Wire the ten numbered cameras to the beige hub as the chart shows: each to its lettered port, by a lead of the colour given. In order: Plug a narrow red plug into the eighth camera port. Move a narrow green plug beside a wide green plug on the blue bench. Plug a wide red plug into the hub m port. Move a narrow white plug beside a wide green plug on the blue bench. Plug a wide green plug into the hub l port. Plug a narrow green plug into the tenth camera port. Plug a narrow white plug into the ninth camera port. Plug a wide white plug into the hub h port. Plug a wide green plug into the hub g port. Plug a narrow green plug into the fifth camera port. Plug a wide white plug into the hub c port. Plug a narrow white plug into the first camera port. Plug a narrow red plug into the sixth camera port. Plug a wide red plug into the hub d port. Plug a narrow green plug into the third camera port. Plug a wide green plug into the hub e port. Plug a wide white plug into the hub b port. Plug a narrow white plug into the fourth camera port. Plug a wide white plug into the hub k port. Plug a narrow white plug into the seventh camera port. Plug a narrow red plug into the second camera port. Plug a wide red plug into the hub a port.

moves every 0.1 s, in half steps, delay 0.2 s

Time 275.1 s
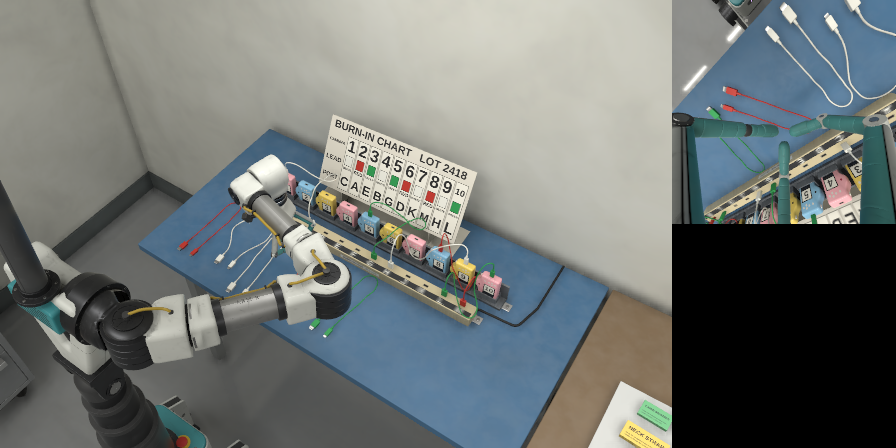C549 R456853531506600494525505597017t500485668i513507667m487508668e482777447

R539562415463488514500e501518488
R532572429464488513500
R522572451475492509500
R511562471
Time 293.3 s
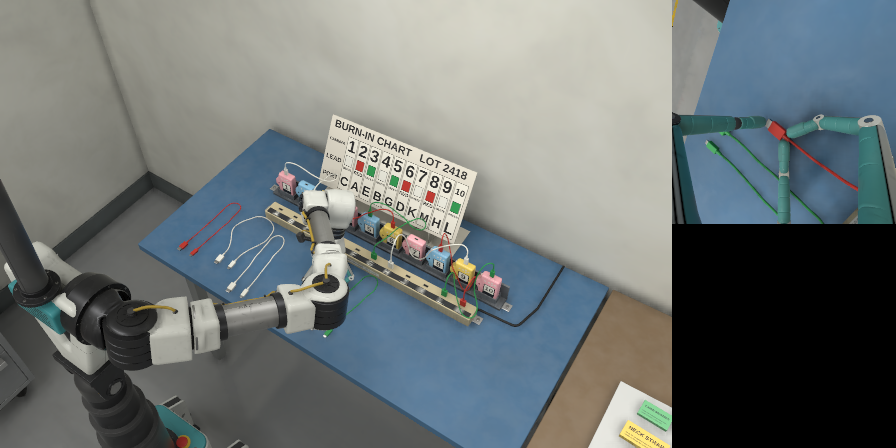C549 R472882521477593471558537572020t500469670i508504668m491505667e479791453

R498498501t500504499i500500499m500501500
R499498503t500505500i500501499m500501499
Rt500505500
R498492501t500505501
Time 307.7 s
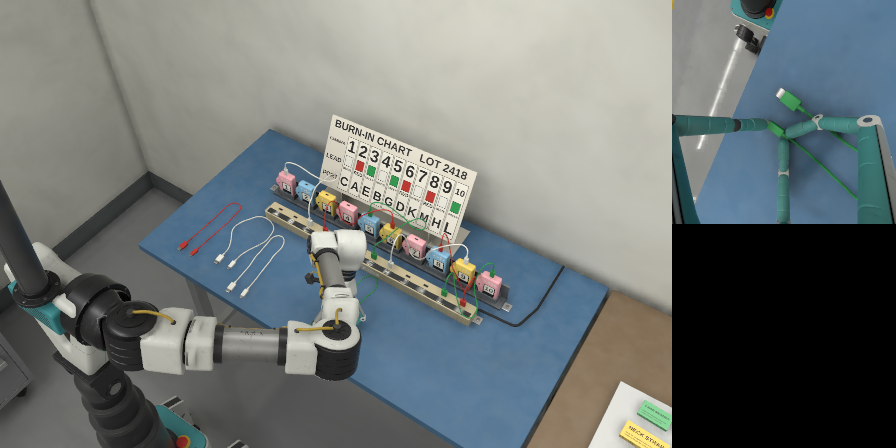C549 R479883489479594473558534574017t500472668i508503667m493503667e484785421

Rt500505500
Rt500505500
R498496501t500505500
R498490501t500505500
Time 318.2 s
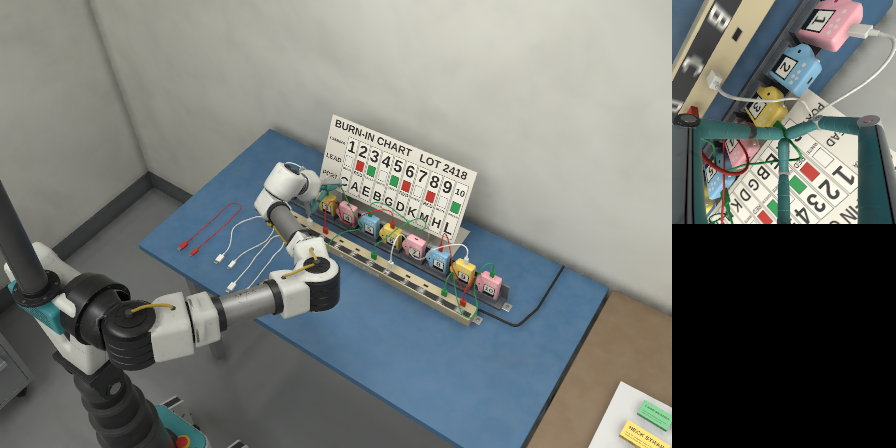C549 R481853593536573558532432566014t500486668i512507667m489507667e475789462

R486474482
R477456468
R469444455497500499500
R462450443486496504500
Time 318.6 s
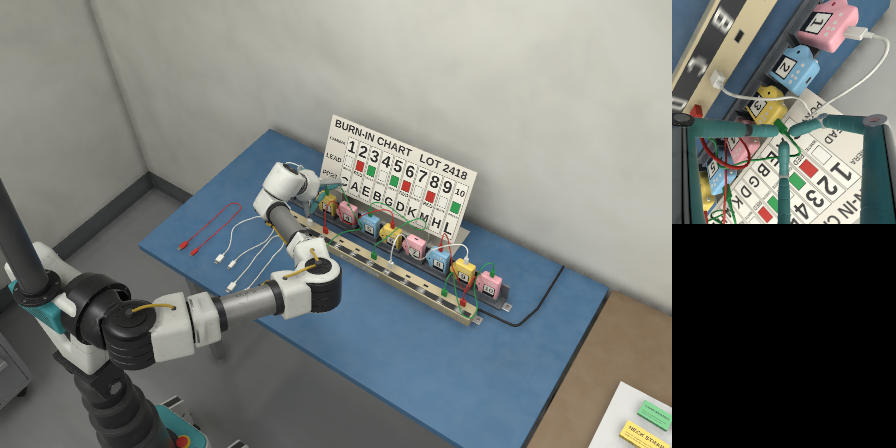C549 R479849590536573558532432566017t500485668i513507667m487508667e477787460

R458466435473494512500e512452482
R461478432463492516500e509444490
R466486428460492518500e506448493
R473494424459492516500e505458491
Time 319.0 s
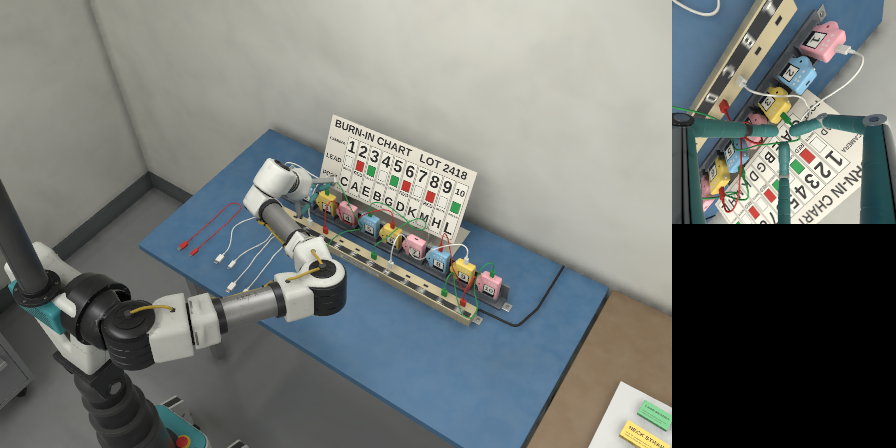C549 R472843578530582549533442575017t500485668i513507667m487508667e479780456

R481500421460492518500e504466494
R490506422460492518500
R497512423460492518500
R503518427460492518500
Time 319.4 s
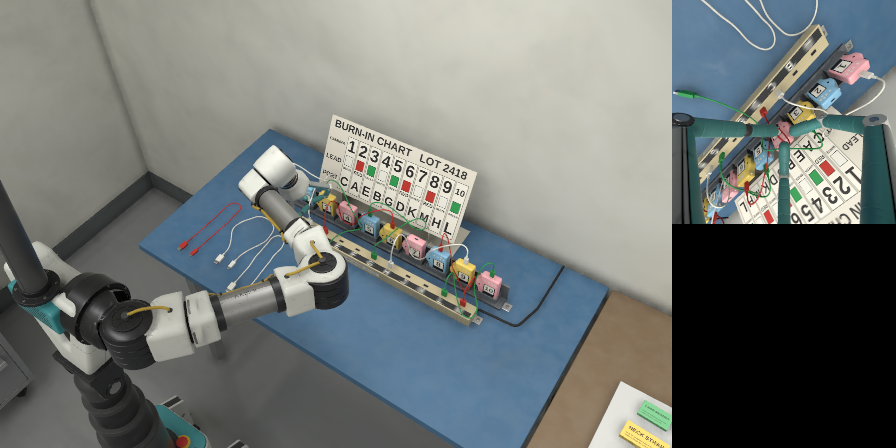C549 R468844563519594529534466588017t500485668i513507667m487508667e480773454

R506526430459492516500
R511534436459492516500
R514542442459492516500
R516550447460492518500
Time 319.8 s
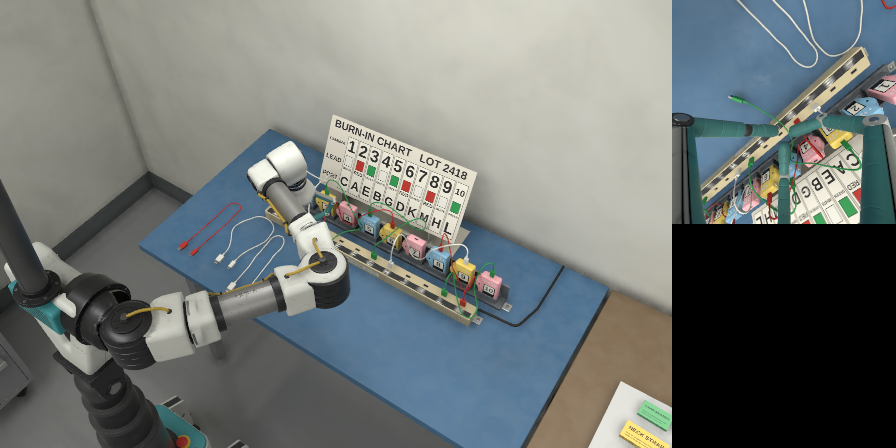C549 R469849549508599506531492595017t500485668i513507667m487508667e480772454

R517558453462492517500
R514564463462490517500
R511566471463492514500e472530560
R507566482470492511500e470530561
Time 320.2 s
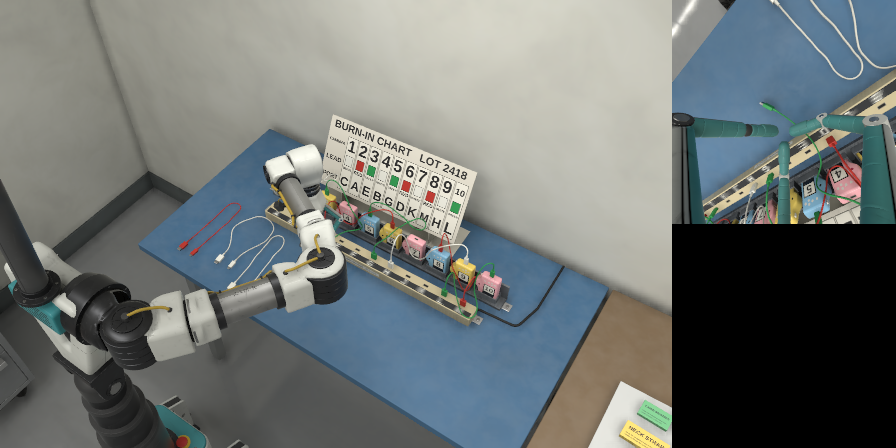C549 R471859539498598482525518595017t500485668i513507667m487508667e478776460

R503560488477496508500
R499540494
hold
hold
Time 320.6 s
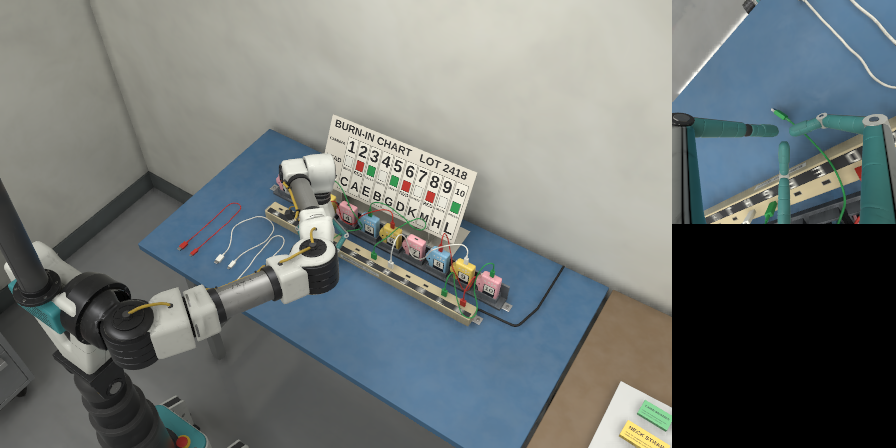C549 R472869535492594467521534592017t500485668i513507667m487508667e473781469

hold
Rt500502502
hold
Rt500496503
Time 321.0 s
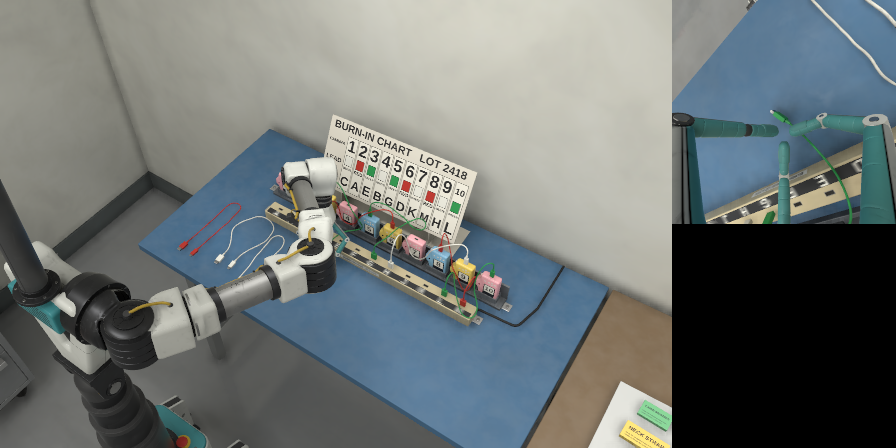C549 R472870535492594466521534592017t500485668i513507667m487508667e473781469

Rt500492503
Rt500492503
Rt500492503
Rt500492503
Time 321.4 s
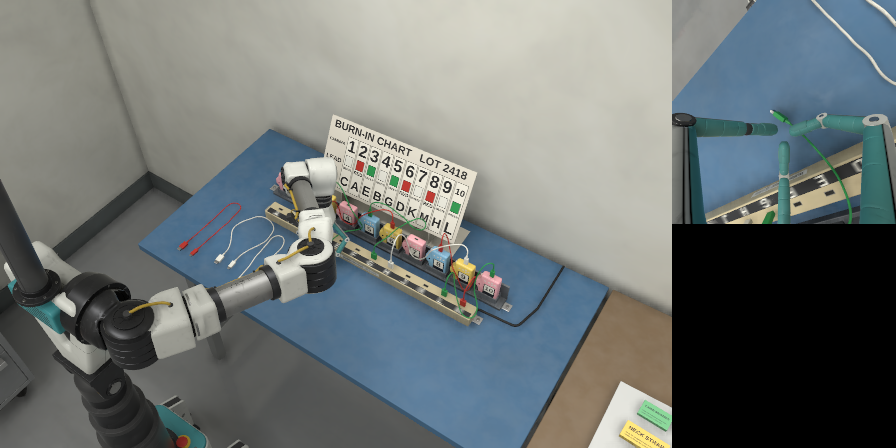C549 R472870535493594467521534592021t500479672i513507667m487508667e473781469

Rt500491503
Rt500491502
Rt500491502
Rt500493502
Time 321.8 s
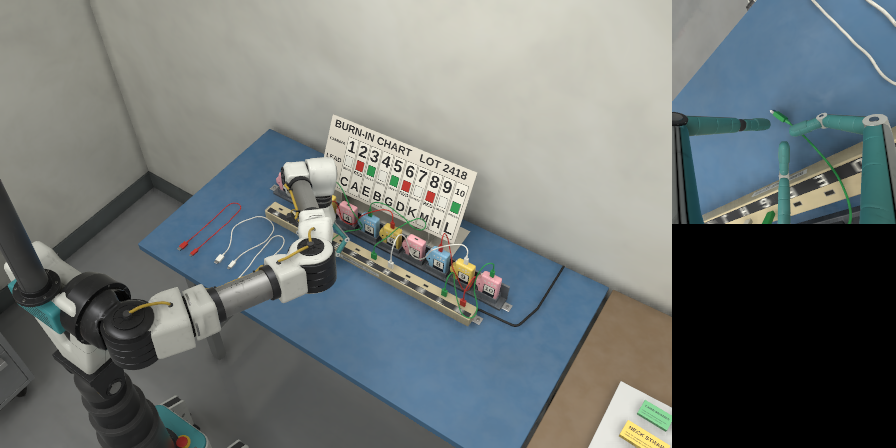C549 R472870535493594467521534592028t500468676i513507667m487508667e473781469

Rt500496502
Rt500497502
R497500497497498499500t500497502
R492514492487496501500t500497502
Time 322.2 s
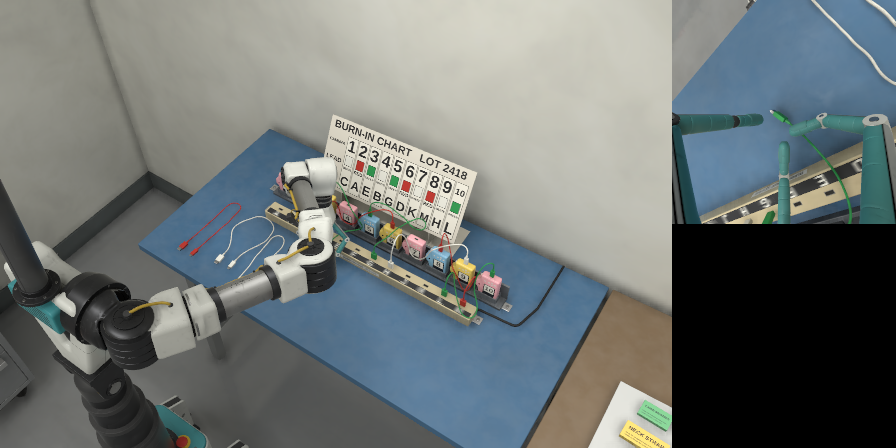C549 R472870535493594467521534592033t500461679i513507667m487508667e473781469

R487532486477494503500t500497502
R485542485472494506500t500497502
R487542486474494505500t500497502
R492532491482496504500t500496502
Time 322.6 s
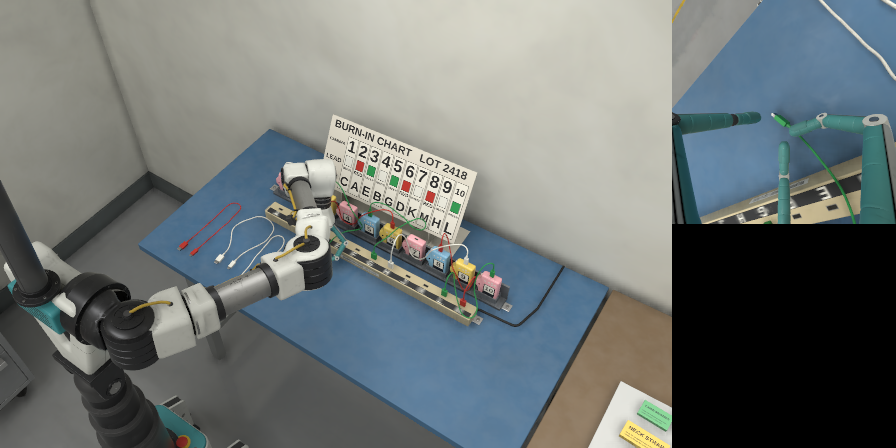C549 R471876532492589454517547587036t500456682i513507667m487508667e469784475

R494522496t500496502
R497512499t500496502
Rt500496502
Rt500496501
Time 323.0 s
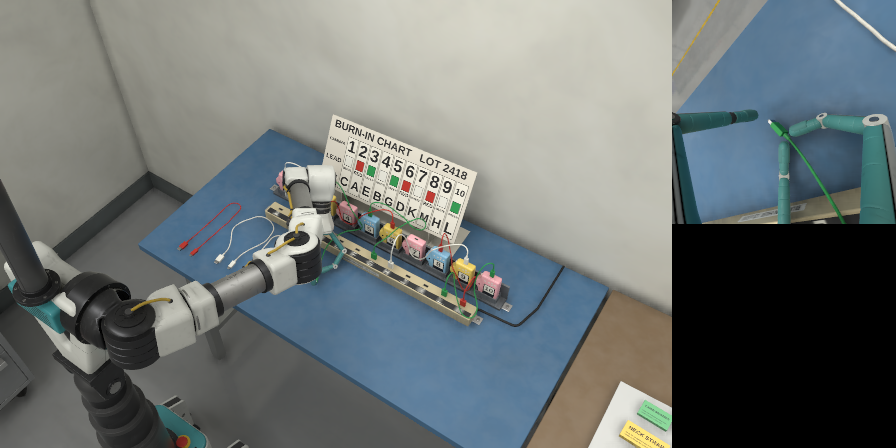C549 R470880531491586449515552584040t500451685i513507667m487508667e465789481

Rt500496501
Rt500496501
Rt500518493i498499500m502498500
Rt500522486i496498500m504497500
Rt500518486i496498500
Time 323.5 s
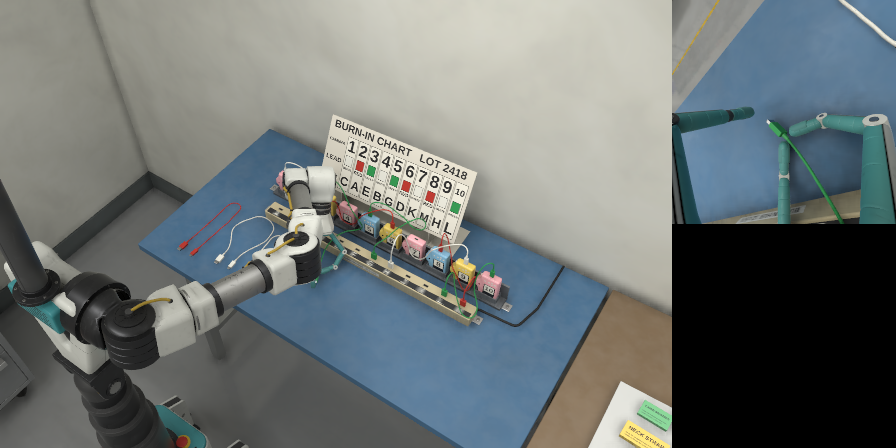C549 R470880531491586449515552584033t500458682i512506667m488507667e465789481

R498498501t500507489i496498500m504498500
Rt500505495i496498500m504498500
R497500503t500505497i496498500m504498500
Rt500504499i500501500m500501500
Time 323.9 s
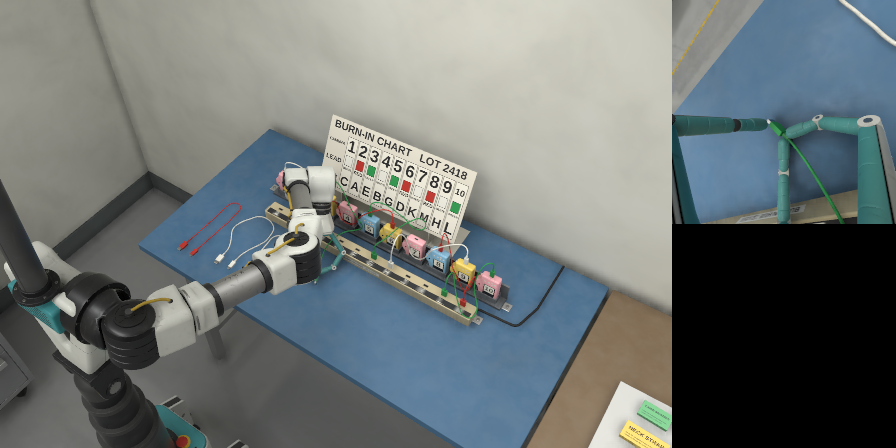C549 R470880531491586449515552584017t500472668i508504668m493504668e464789481

Rt500505500m500501500
R498498501t500505500
R498494501t500505501
R498488501t500505500
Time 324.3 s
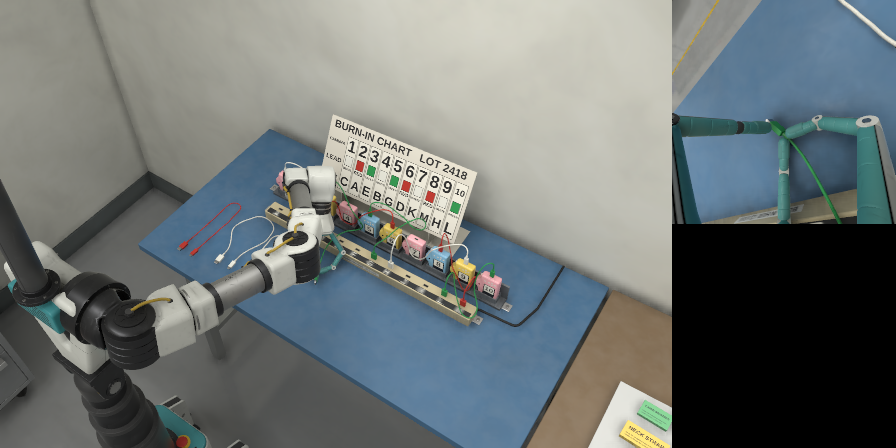C549 R470880532491586449515552584014t500478667i508505668m492505668e464789481

R496476502t500505500
R496466502t500505500
R497454503t500505500
R499448507t500505500
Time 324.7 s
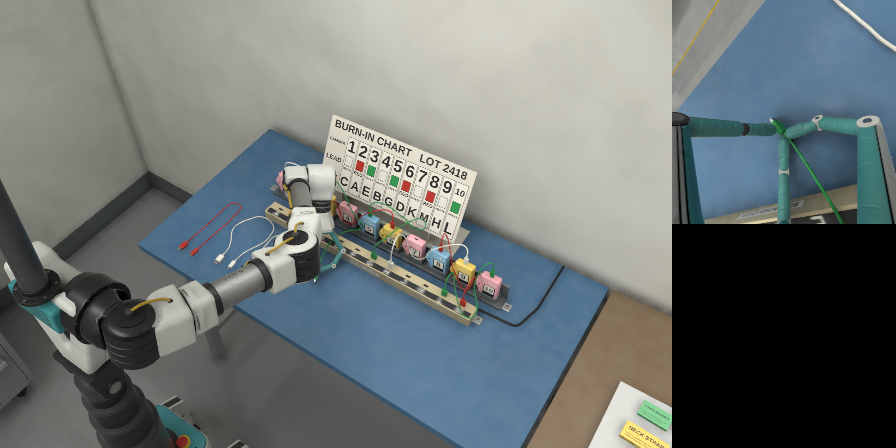C549 R470876532491586449515551584010t500485668i508505668m492505668e464788481

R501446513t500505500e496472511
R502450514t500505500
R500466509t500505500
R498482505t500505500
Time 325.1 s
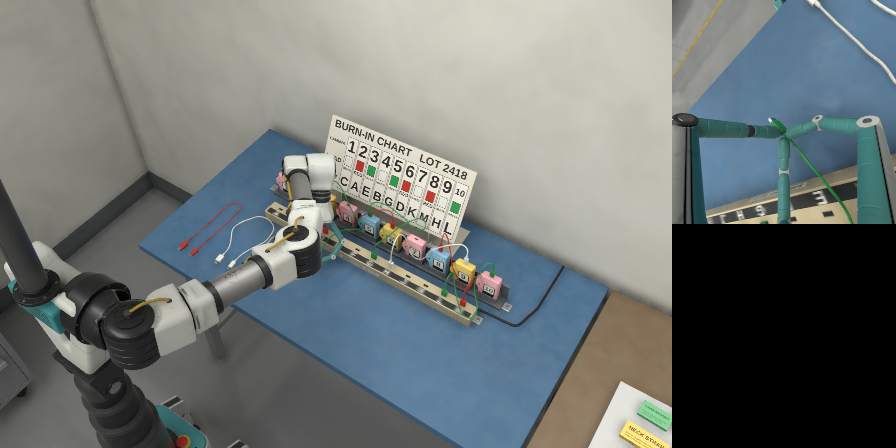C549 R471869534491586449515551584006t500490668i508505668m492505668e465783482

Rt500501499i498498499m502498498
Rt500502497i495496497m506496496
Rt500505495i491495494m509495494
Rt500506496i490495494m510495494
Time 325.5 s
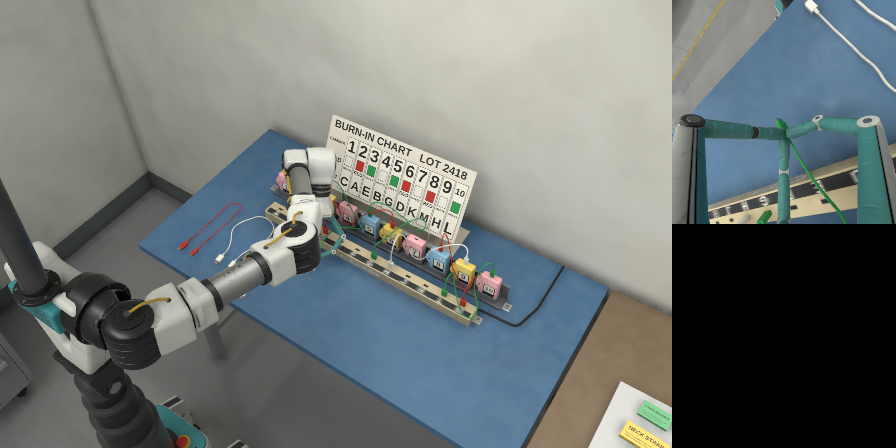C549 R471867535491586449515552584003t500493667i508504667m492503668e464782483

Rt500505497m510496495
hold
R497496499503498501500
R502486504512490503500t500504499
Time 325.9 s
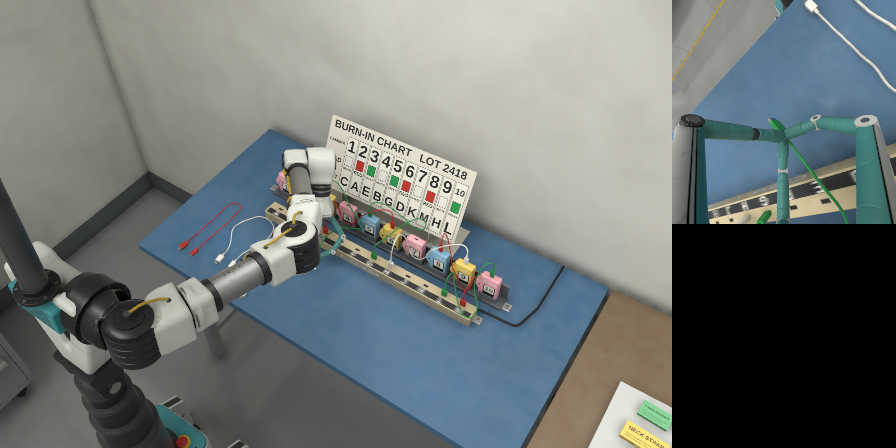C549 R471867535491586449515552584000t500497664i507503667m493502667e464782483

R506476508522480506500
R508470509530474509500i490496495
R508468509533472510500m511495494
R509468511533470512500
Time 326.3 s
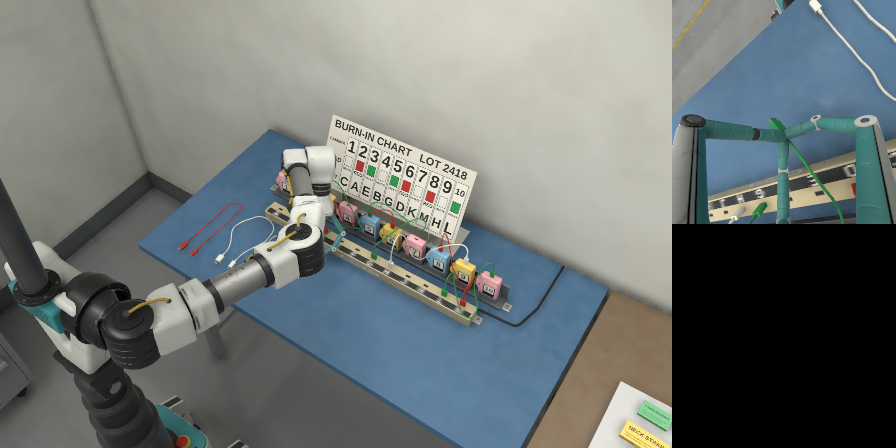C549 R472864537493592460502540592000t500497664i507503667m493503667e469779477

R512470512533470512500t500504498
R513470514533470512500
R513470514533472510500
R514472516533472510500
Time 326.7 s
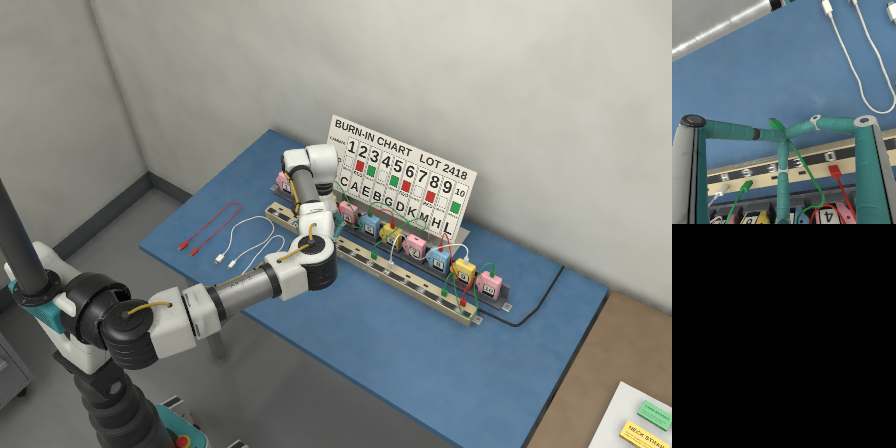C549 R475860540493597476485522596000t500497664i507503667m493503668e475777466

R514474516533472510500e520494452
R517478519533470510500
R518480521533470510500
R519484522533472510500
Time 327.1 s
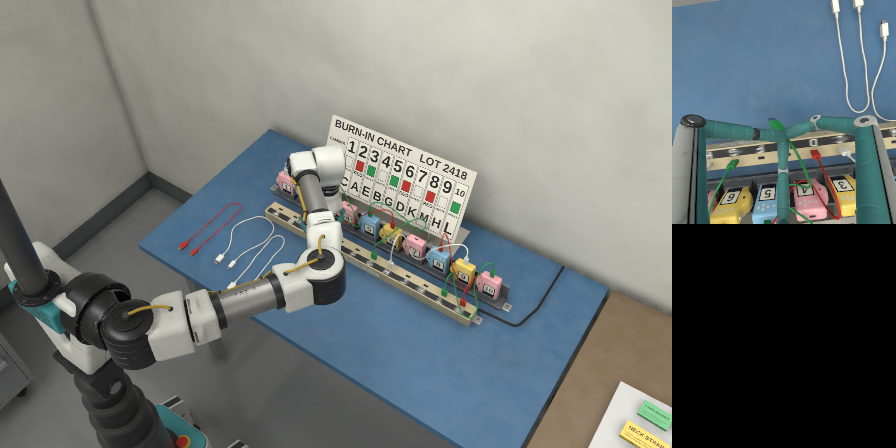C549 R477856545489599495467501594000t500497664i507503667m493503668e479776457

R519490524533472510500
R519496524533472510500
R519502524533472510500
R519506524533472510500
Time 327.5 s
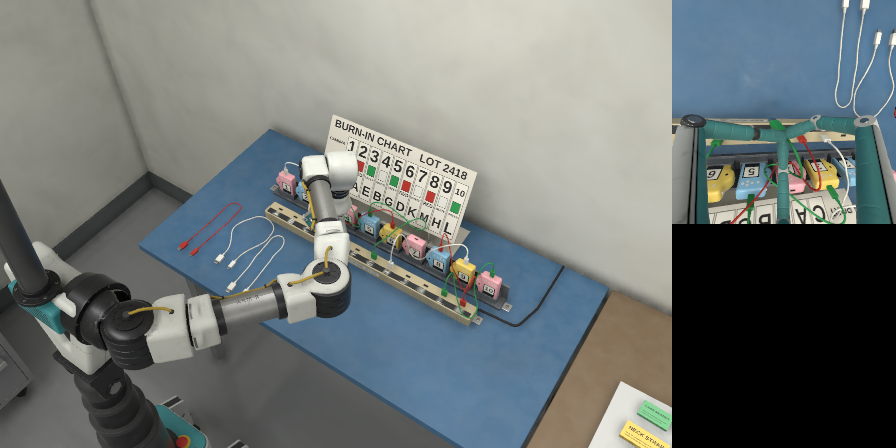C549 R481854551481597514449478584000t500497664i507503667m493503668e481778450

R519514522533470510500
R516516521533470510500
R513522520533470512500
R513524519533472510500
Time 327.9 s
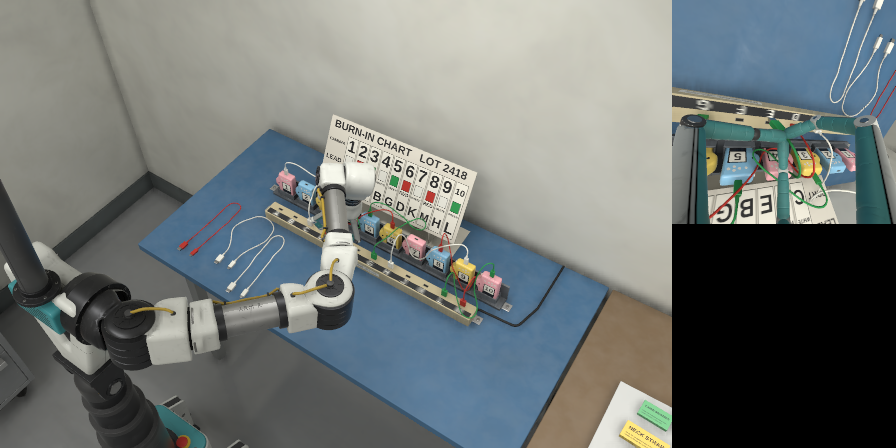C549 R484856555473592527439462569000t500497664i507503667m493503668e482783446

R512526517533474510500
R509532516525480507500
R507536516517486504500
R503528512
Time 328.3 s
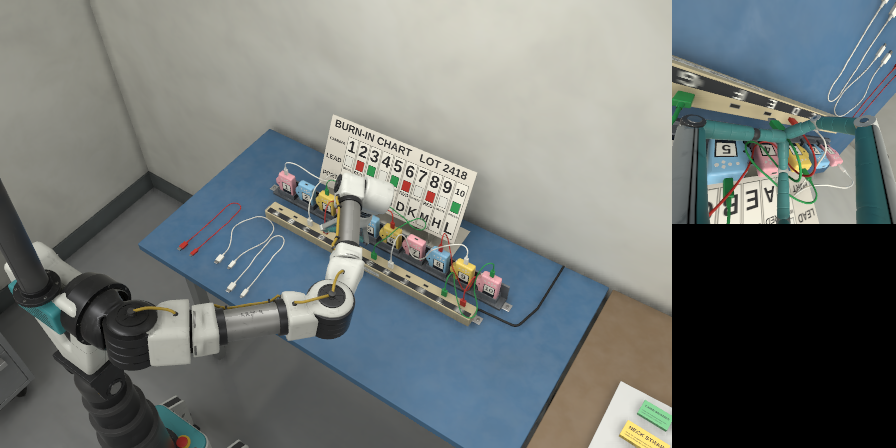C549 R486861560462584538432446550000t500497664i507503667m493503668e481789446

hold
hold
hold
R497498499500500500500
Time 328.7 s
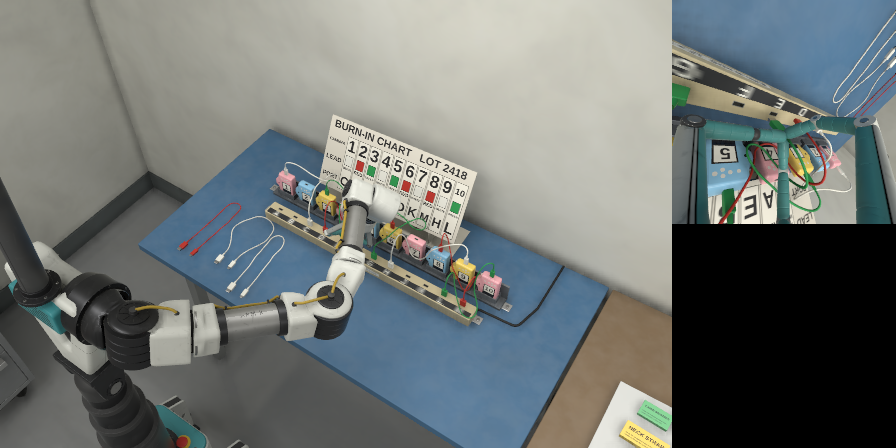C549 R487864561460583540431444546000t500497664i507503667m493503668e480792447

hold
hold
hold
R497498499501506506500e500500504
R497500499502512514500
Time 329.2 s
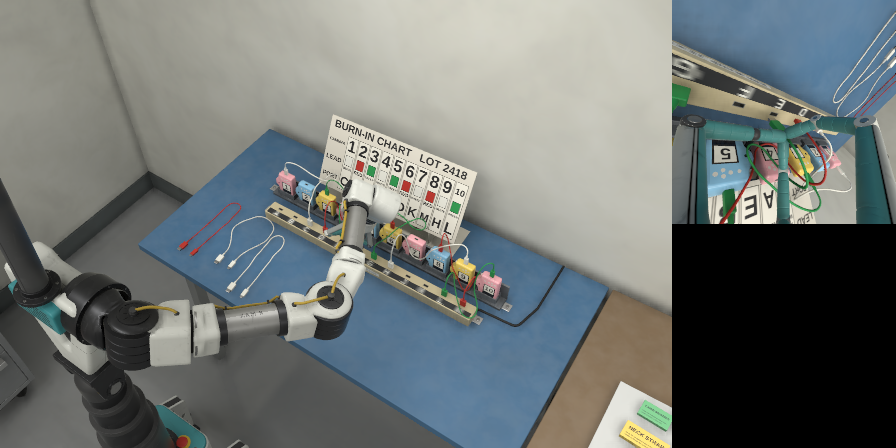C549 R487864561460583540431444546000t500497664i507503667m493503668e480792448

R497502499504516520500
R497504499504514520500
R497506499502510514500
R497506499
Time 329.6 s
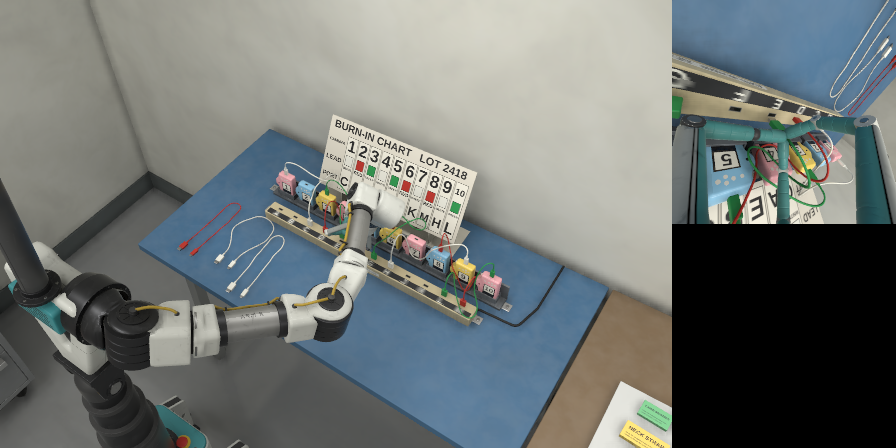C549 R486865562455577545440437550000t500497664i507503667m493503668e480793446

hold
hold
hold
R496496500
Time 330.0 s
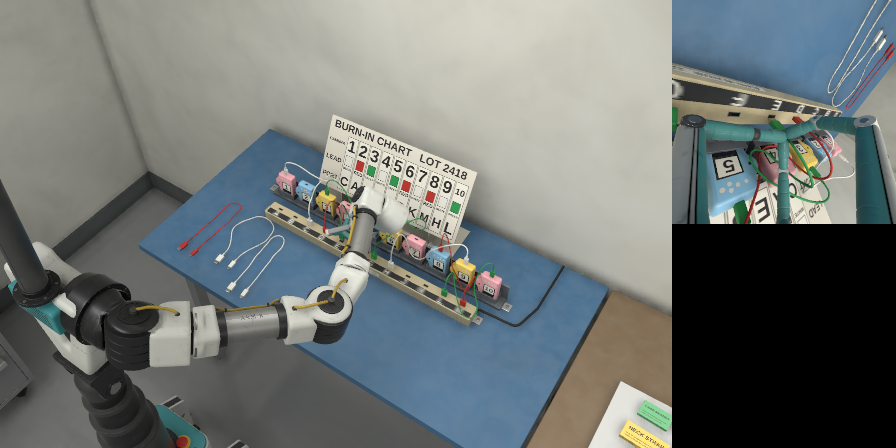C549 R486865562453576546444435551000t500497664i507503667m493503668e480794446

R495492498
R494492496
R495492493
R495496493500502500500
hold
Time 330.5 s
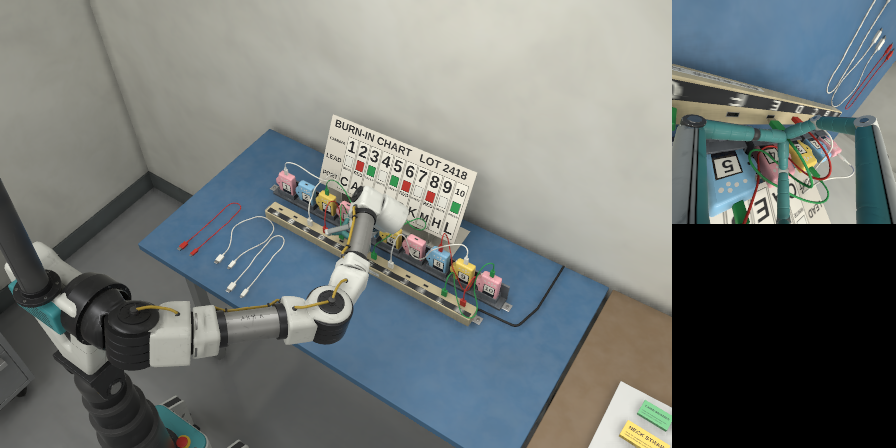C549 R486865561453576546444435551000t500497664i507503667m493503668e480794446

R495502498
R497506499
R497506499
R497504499
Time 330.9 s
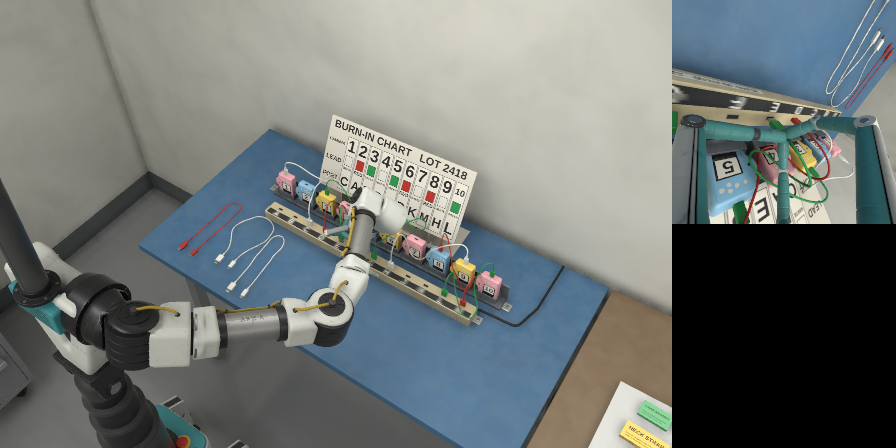C549 R486865561454576546444435551000t500497664i507503667m493503668e480794445

hold
hold
R497506499
R497512499
R497516499
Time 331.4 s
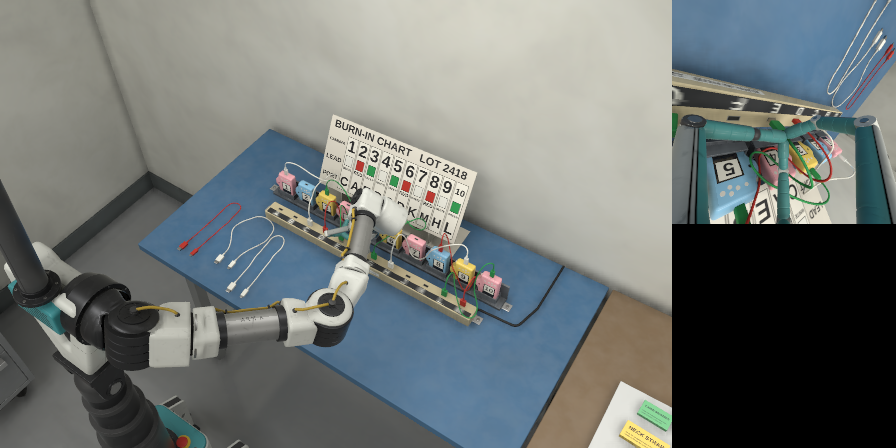C549 R486866561454576546444435551000t500497664i507503667m493503668e480794445

R497520499i490495494
R498522496
R498524496
hold
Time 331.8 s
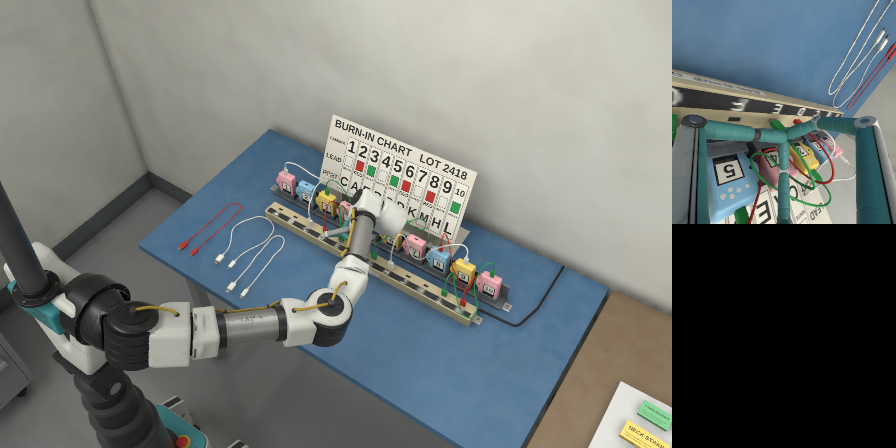C549 R486867561454576546444435551000t500498663i507505667m493504667e480795446

hold
hold
R497518497
R497520497
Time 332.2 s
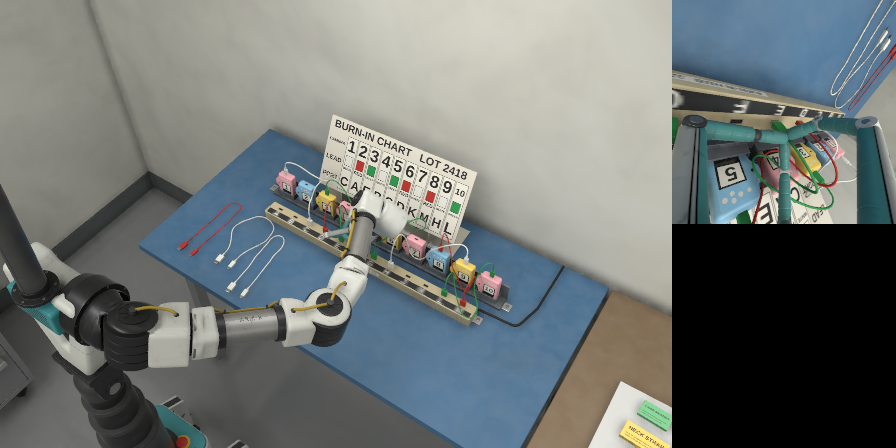C549 R486868561454576546444435551000t500499663i507505667m493505667e479796446

R497518497
hold
hold
R495504498t500501501i491494495m510494495
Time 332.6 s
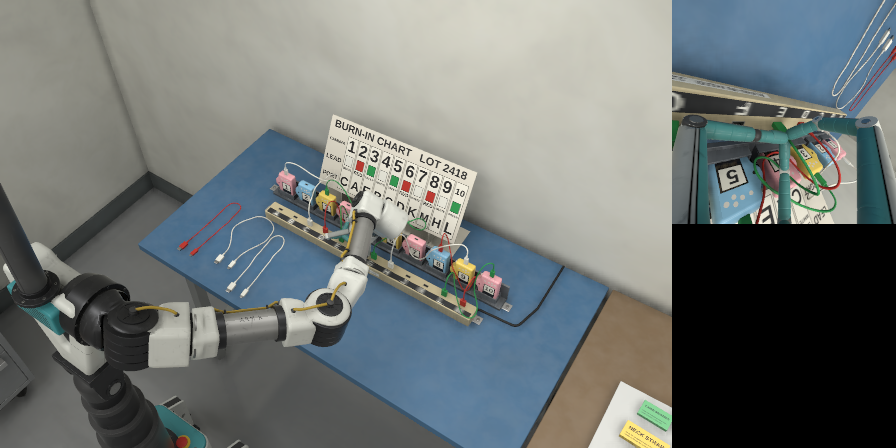C549 R486869561454576546444435551000t500499663i507505667m493505667e479796446

R494496496t500495502i497497497m504497497
R495494498t500489504i503501500m497501500
R497494497t500488504i505503500m494503500
Rt500488504i506504501
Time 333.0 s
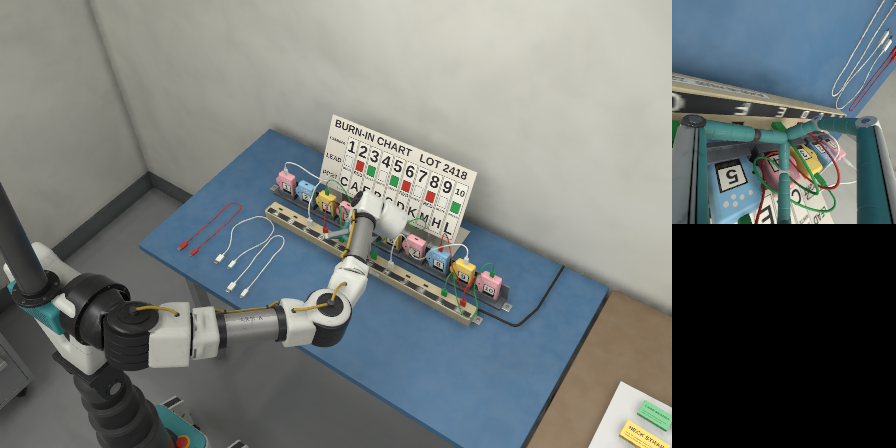C549 R486868561454576546444435551003t500494664i508505667m492504667e479796446

R498496495t500490505
R502490490t500490504i501500500e504490500
R511478484t500495503
R524454474t500502499
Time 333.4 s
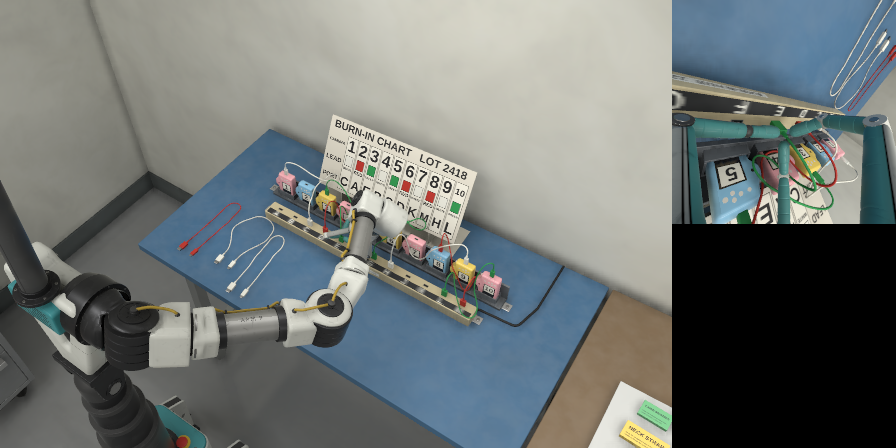C549 R487867560454576546444435551019t500482669i513507667m487507667e480795445

R526440465497502499500t500504499
R504438459488510499500
R470446456479520498500
R443458460472528497500
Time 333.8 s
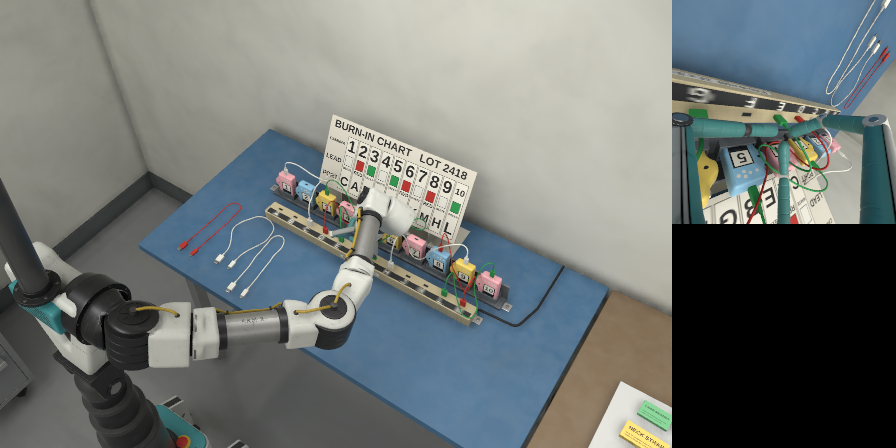C549 R490858554456578544446437556016t500485668i513507667m487507667e482790440

R431468463471532498500
R425474469471532498500
R423480473471532498500e505470481
R420482476470532496500
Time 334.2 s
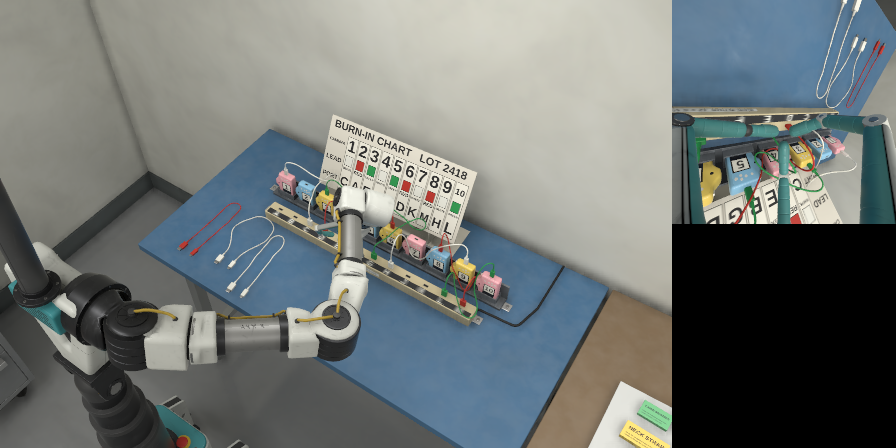C549 R479853547466586538458450575016t500485668i513507667m487507667e484785430

R418486477470534496500
R419490479470534496500
R419494479471532498500
R419496481471532498500
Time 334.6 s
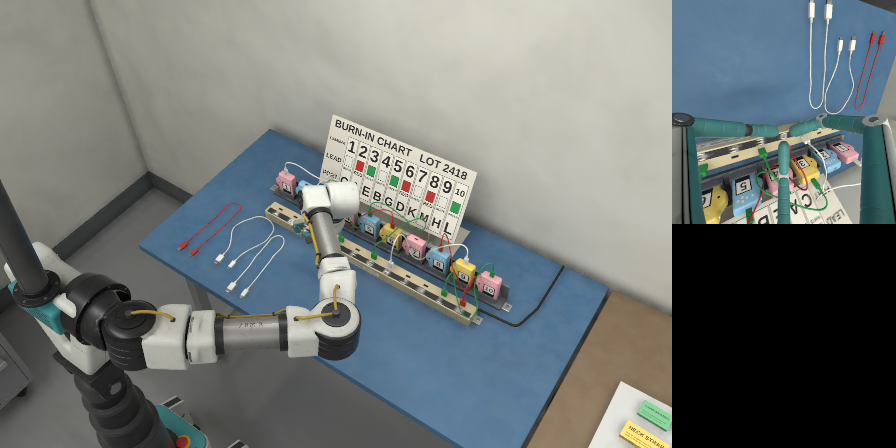C549 R465852542475593527474466590016t500485668i513507667m487507667e484780430

R418498483471532498500
R417500484469532498500
R417502486468532497500e493486558
R417506486470532496500
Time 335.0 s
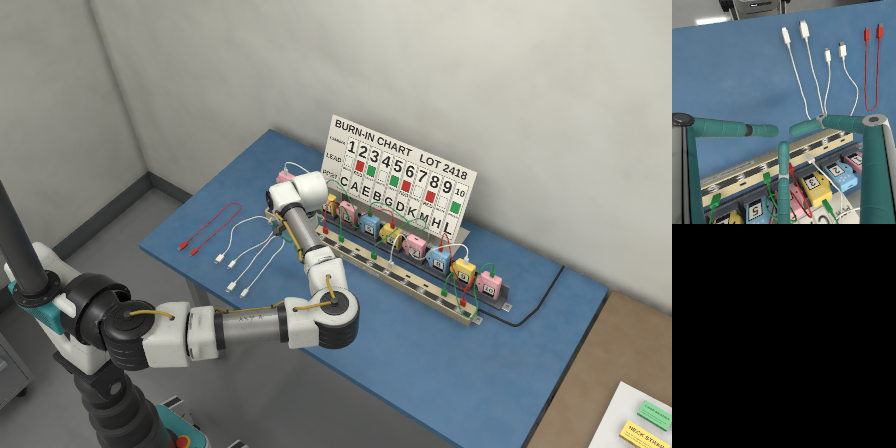C549 R453852539480597516490482598016t500485668i513507667m487507667e484778437

R417508486470532496500
R420512487471532498500
R420516487471532498500
R421520489471532498500
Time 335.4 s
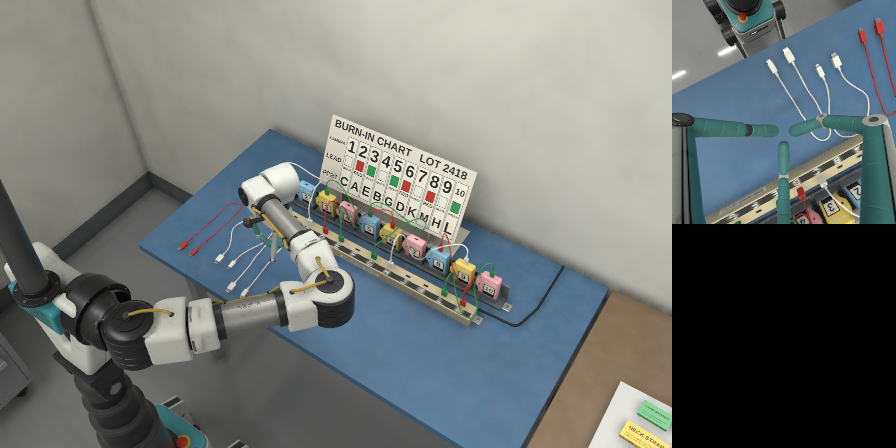C549 R439854535484599501510500600016t500485668i513507667m487507667e482776448

R421524489470532496500
R423530490470532496500
R429538492470532496500
R438546492471532498500e471516559
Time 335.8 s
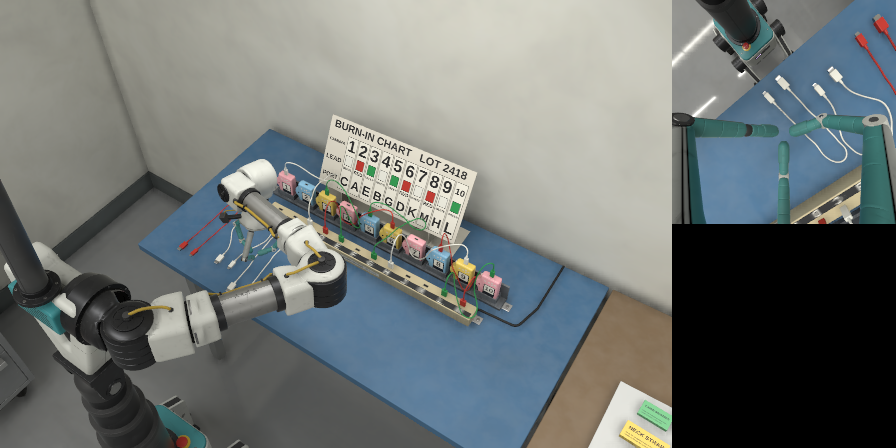C549 R424859532485598484532520593016t500485668i513507667m487507667e477778461

R447554493472532497500
R461558495479524498500
R472558497488514499500
R486540497496506500500
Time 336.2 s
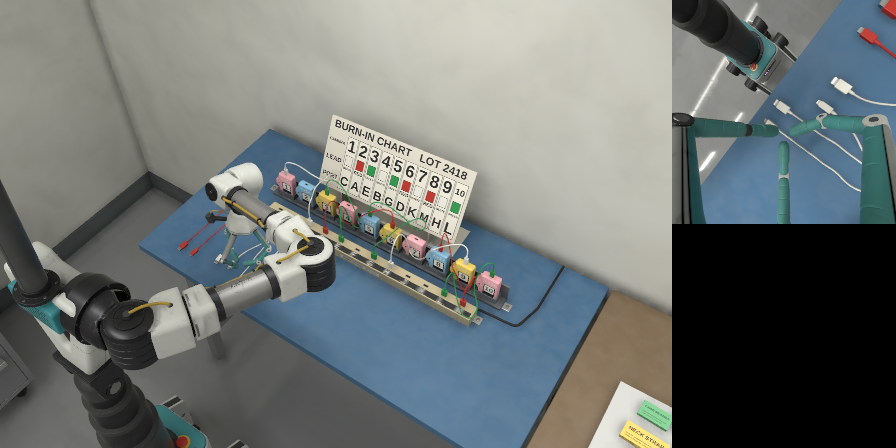C549 R415869530482594472548533581016t500485668i513507667m487507667e472781471

hold
hold
hold
Rt500502502
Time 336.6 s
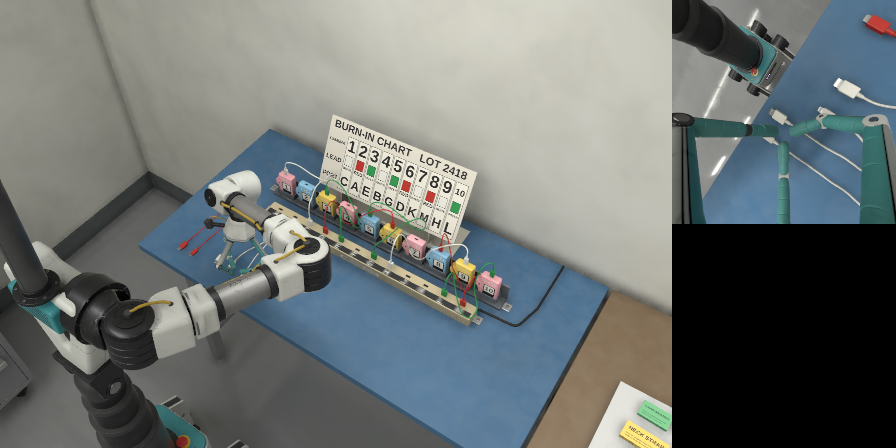C549 R414873530482594471549534580016t500485668i513507667m487507667e471785473

hold
Rt500496503
Rt500492504
Rt500492503
Rt500492503
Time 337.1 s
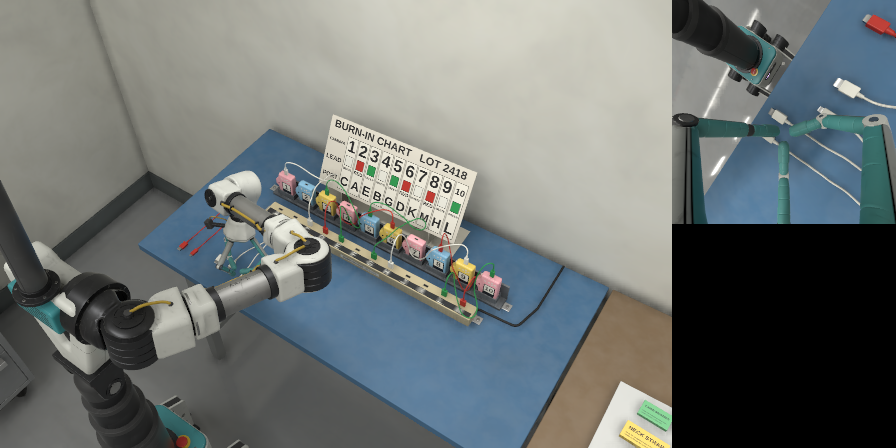C549 R414873530482594471549534580018t500482672i513507667m487507667e471785472

Rt500492503
Rt500491503
Rt500491503
Rt500491502
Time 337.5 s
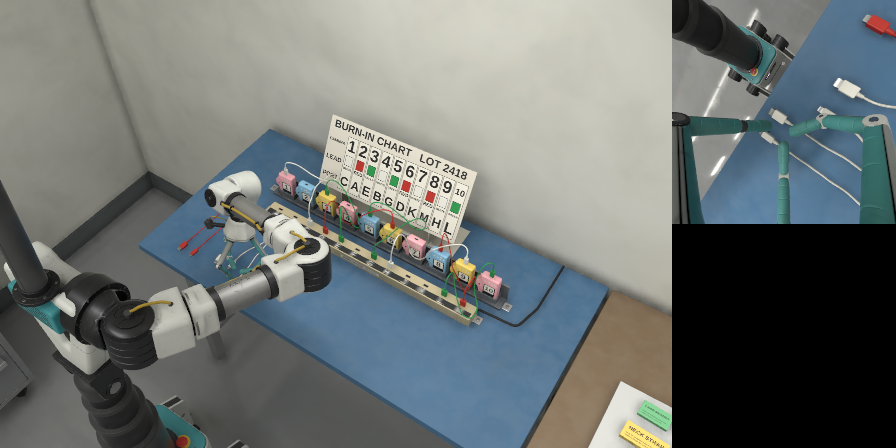C549 R414873530482594471549534580025t500473675i513507667m487507667e471785472

Rt500492502
Rt500494502
Rt500496502
R495504498t500497502
